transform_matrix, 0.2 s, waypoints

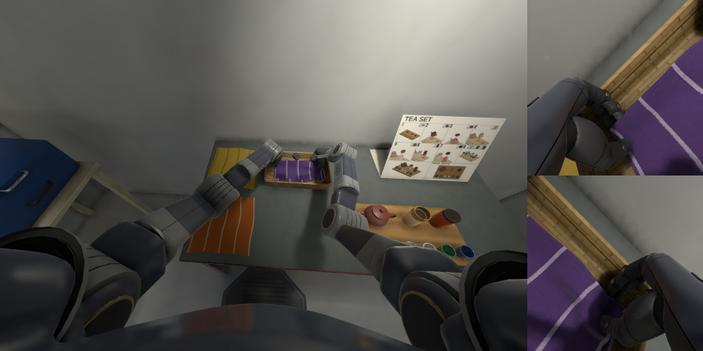R 666 -243 30, 0 0 -100, 98 18 0, 22, tips 15 28 124, 23 66 125, 6 65 125, -10 41 63, -22 40 56. L 669 -39 29, 0 0 -100, -98 20 0, 21, tips 15 -29 124, 24 -65 125, 6 -66 125, -10 -41 63, -21 -39 58. Base. Head 3 56. Camera 103 3 740, 56 3 -83, 5 -100 0
right matrix: -0.178 0.984 0.001 0.666 0.984 0.178 -0.002 -0.243 -0.002 0.001 -1.000 0.030; gripper: 0.022; thumb: 0.015 0.028 0.124; index: 0.023 0.066 0.125; middle: 0.006 0.065 0.125; ring: -0.010 0.041 0.063; little: -0.022 0.040 0.056
left matrix: -0.202 -0.979 0.001 0.669 -0.979 0.202 0.002 -0.039 -0.002 0.000 -1.000 0.029; gripper: 0.021; thumb: 0.015 -0.029 0.124; index: 0.024 -0.065 0.125; middle: 0.006 -0.066 0.125; ring: -0.010 -0.041 0.063; little: -0.021 -0.039 0.058
base: 0.000 0.000 0.000
head: 0.050 0.976

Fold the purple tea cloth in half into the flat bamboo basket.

right matrix: -0.178 0.984 0.001 0.666 0.984 0.178 -0.001 -0.243 -0.002 0.001 -1.000 0.030; gripper: 0.024; thumb: 0.015 0.026 0.124; index: 0.024 0.067 0.125; middle: 0.006 0.068 0.125; ring: -0.010 0.041 0.065; little: -0.021 0.040 0.059
left matrix: -0.202 -0.979 0.001 0.670 -0.979 0.202 0.001 -0.039 -0.002 -0.001 -1.000 0.029; gripper: 0.025; thumb: 0.015 -0.026 0.124; index: 0.024 -0.067 0.125; middle: 0.006 -0.070 0.126; ring: -0.010 -0.041 0.065; little: -0.021 -0.039 0.059
